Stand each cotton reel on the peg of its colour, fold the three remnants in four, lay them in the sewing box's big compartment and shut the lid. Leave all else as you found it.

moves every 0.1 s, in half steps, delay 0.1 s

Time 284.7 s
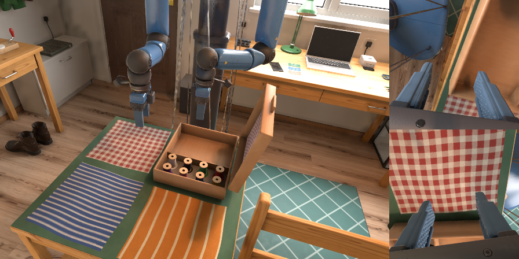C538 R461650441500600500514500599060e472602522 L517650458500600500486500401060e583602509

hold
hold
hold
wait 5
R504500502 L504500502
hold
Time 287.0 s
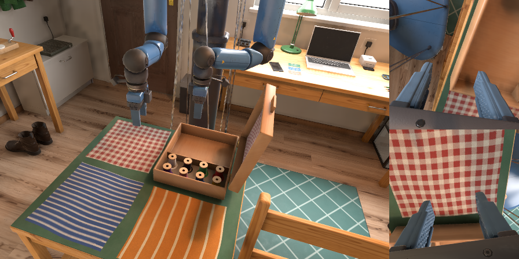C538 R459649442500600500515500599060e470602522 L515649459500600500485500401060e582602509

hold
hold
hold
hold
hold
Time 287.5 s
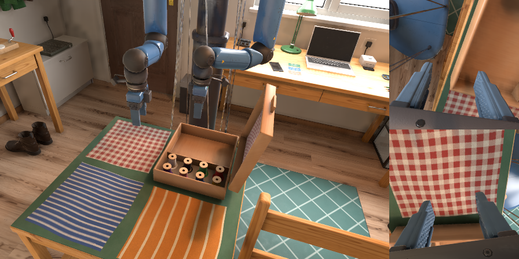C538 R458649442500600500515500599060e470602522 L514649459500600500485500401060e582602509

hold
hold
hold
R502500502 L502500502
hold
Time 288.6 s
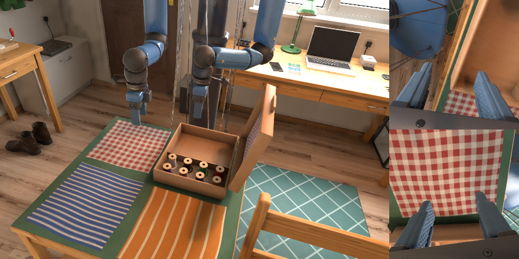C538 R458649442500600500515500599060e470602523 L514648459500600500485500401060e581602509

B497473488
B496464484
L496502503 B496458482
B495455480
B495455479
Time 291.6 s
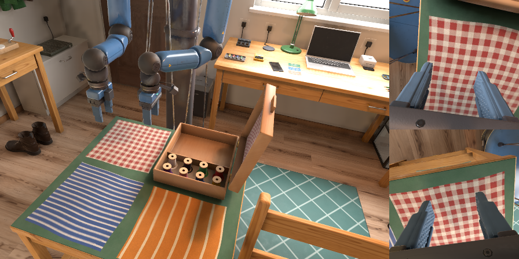C538 R423656451500600500527500596060e429601527 L468655449500600501473501404060e526602504

R525540475 L509534443
R521548480 L508546455
R516554486 L506558467
R511556489 L505562474
R507548493 L505554480
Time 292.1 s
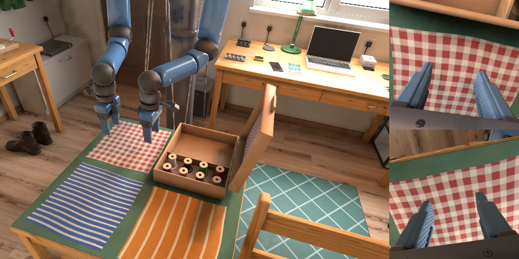C538 R430667445500600500527500596060e430600521 L470666436500600501473501404060e521600496

R505536495 L504542484
R505522495 L503524490
hold
hold
hold
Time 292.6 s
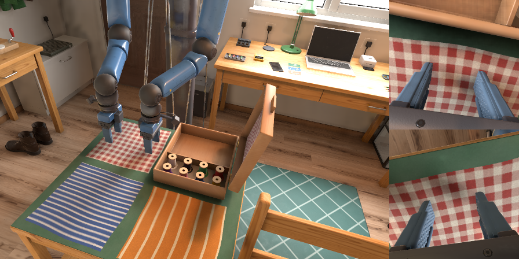C538 R431674444500600500527500596060e430599519 L471674433500600500473500404060e519599493

hold
R501504496
R501504494 L501506496
R501506492 L501506494
hold
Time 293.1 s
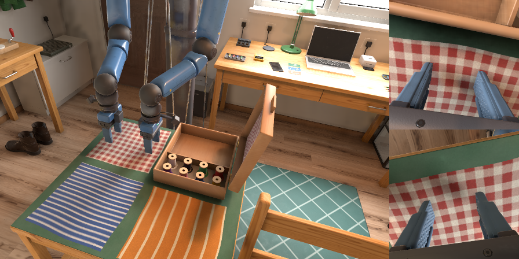C538 R431674444500600500527500596060e430599519 L471675433500600500473500404060e519599493

L501504494
R501504496
hold
hold
R501506496 L500508498
R501508496 L502510498
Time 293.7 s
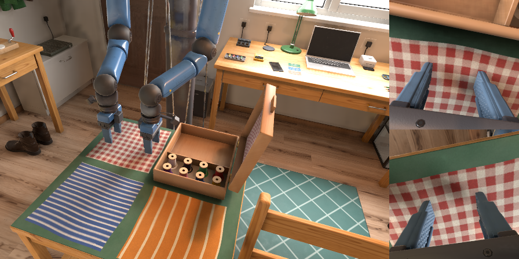C538 R431674444500600500527500596060e430599518 L471675432500600500473500404060e519599492

R502510496 L502510496
R502510496 L501512496
R500508498 L501510496
R500508498 L500510498
R501510496 L500510498
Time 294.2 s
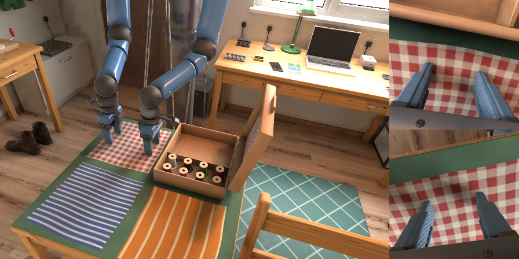C538 R431676444500600500527500596060e430599518 L471676432500600500473500404060e519599492

R502510496 L500510498
R502510496
R501510496
R501510496
R501510496
hold
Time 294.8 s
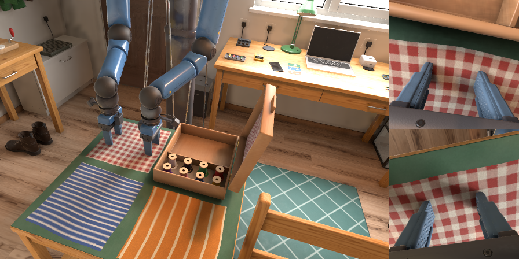C538 R431677444500600500527500596060e430599518 L471677432500600500473500404060e519599492

hold
R501510496500500500497 L502510498500500500497
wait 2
L501512496502500500497
R501510496500500500497 L501512496500500500497
L501510496500500500497
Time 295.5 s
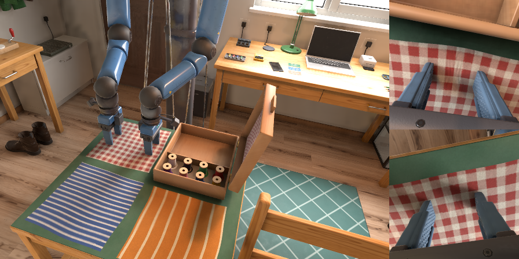C538 R431677444500600500527500596058e430599518 L471677432500600500473500404057e519599492

R499510496500500500497 L502510498502500500497
L502512496500500500497
R501510496500500500497 L502512498500500500497
hold
R501510496500500502497 L502510496500500500497
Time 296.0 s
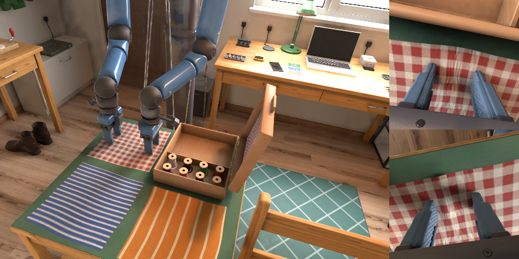C538 R431677444500600500527500596050e430599518 L471677432500600500473500404050e519599492

L501512496
R501512496500500500497 L501512496500500500497
hold
R501510494500500500497 L502512496500500500497
hold
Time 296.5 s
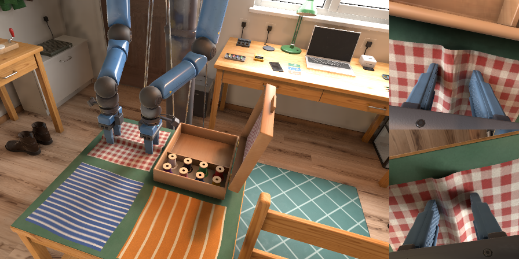C538 R431677444500600500527500596046e430599518 L471677433500600500473500404045e519599492

R501510494500500500497 L503510494500500500497
hold
R501510496500500500497 L502512496500500500497
hold
R501510496500500500497 L502510496500500500497
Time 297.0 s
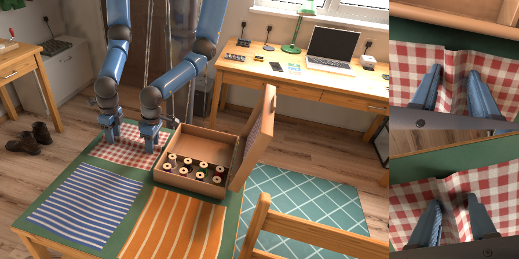C538 R431677444500600500527500596039e430599518 L471677432500600500473500404039e519599492

hold
R501512496500500500497 L501512496500500500497
hold
R501510496500500500497 L501510496500500500497
hold
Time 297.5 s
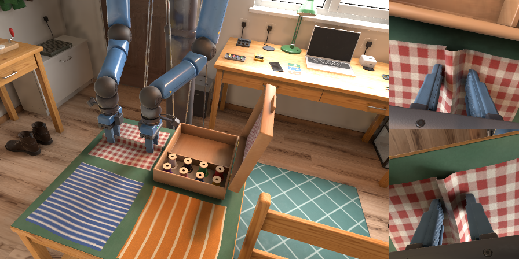C538 R431677444500600500527500596034e430599518 L471677433500600500473500404035e519599492

R501510496500500500497 L501512494500500500497
hold
R501512496500500500497 L502510496500500500497
hold
R499510494500500500497 L502510496500500500497
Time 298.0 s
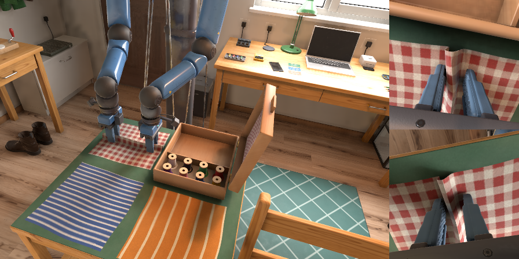C538 R431677444500600500527500596027e430599518 L471677433500600500473500404028e519599492

L502512496
R501510496500500500497 L501512494502500500497
hold
R501512496502500500497 L502510496500500500497
hold
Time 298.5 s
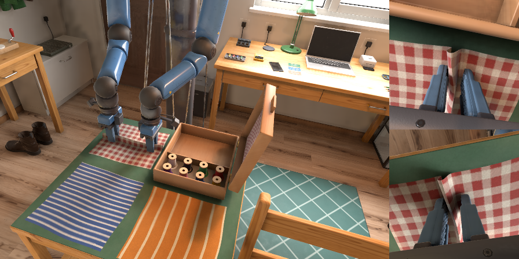C538 R431677444500600500527500596022e430599518 L471677432500600500473500404022e519599491

R501510496500500500497 L502512496500500500497
hold
R500510498500500500497 L502512496500500500497
R501512496
R501512496502500500497 L502510496500500500497
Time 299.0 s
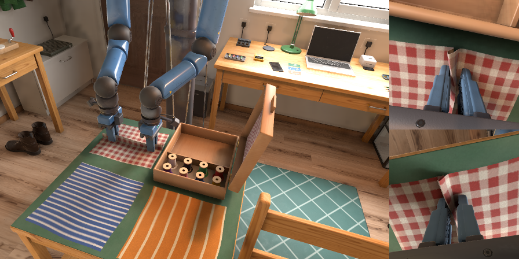C538 R431677444500600500527500596014e430599518 L471677432500600500473500404016e519599492

hold
R501510496500500500497 L501512496502500500497
hold
R501512496500500500497 L502512496500500500497
hold
